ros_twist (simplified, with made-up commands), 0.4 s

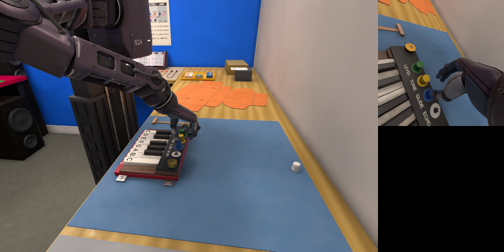R 342 -166 71, -1 -1 -100, 70 71 -1, 26, tips 11 20 105, 20 59 106, 6 59 105, -9 34 56, -18 33 50. Base. Camera 565 -639 374, -35 82 -46, 92 39 -2

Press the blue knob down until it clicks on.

twist: {linear: {x: 0.003, y: -0.001, z: 0.023}, angular: {x: 0.00, y: 0.00, z: 0.00}}
gripper: {position: 0.026}
thumb: {thumb_x: 0.003, thumb_y: 0.001, thumb_z: -0.001}
index: {index_x: 0.000, index_y: 0.000, index_z: 0.000}
middle: {middle_x: 0.000, middle_y: 0.000, middle_z: 0.000}
ring: {ring_x: 0.000, ring_y: 0.000, ring_z: 0.000}
little: {little_x: 0.000, little_y: 0.000, little_z: 0.000}
cmd_vel: {linear: {x: 0.000, y: 0.000}, angular: {z: 0.000}}
